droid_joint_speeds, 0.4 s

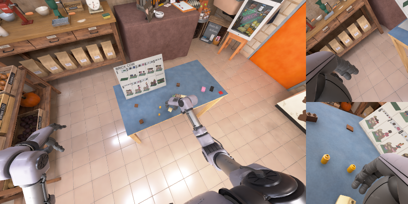R joints 7 17 92 40 -70 -40, 497 -308 48, 0 0 -100, 79 62 0, 42, tips 15 18 124, 23 75 126, 5 75 125, -11 40 66, -27 38 59. L joints 11 36 130 32 -97 22, 471 364 308, 0 0 -100, -100 0 0, 96, tips 15 12 123, 26 -105 124, 5 -106 125, -16 -106 122, -40 -102 103. Torso joints 528. Base. Head -23 62. Camera 219 -25 843, 43 -18 -88, -39 -92 0

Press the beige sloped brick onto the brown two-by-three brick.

[0.01, 0.00, -0.02, 0.01, 0.01, -0.02, 0.56, 0.000, 0.000, 0.000, 0.000, 0.000, 0.000, 0.000, 0.000, 0.000, 0.000, 0.000, 0.000, 0.000, 0.000, 0.000, 0.00, 0.00, 0.00, 0.00, 0.00, 0.00, 0.00, 0.000, 0.000, 0.000, 0.000, 0.000, 0.000, 0.000, 0.000, 0.000, 0.000, 0.000, 0.000, 0.000, 0.000, 0.000, 0.000, 0.000, 0.000, 0.000, 0.00, 0.00]
